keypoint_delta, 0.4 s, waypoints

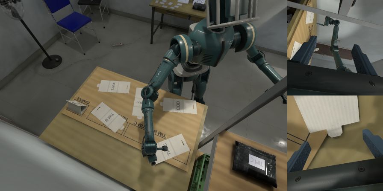R 33 982 163, 1 100 -1, 34 -1 -94, 104. L 776 830 464, -85 0 -53, 1 -100 -1, 70. Base. Camera 1050, 0 85 52, 100 0 0

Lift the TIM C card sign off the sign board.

R501506500497500500499501501 L500500500499500500499500501 B500500500
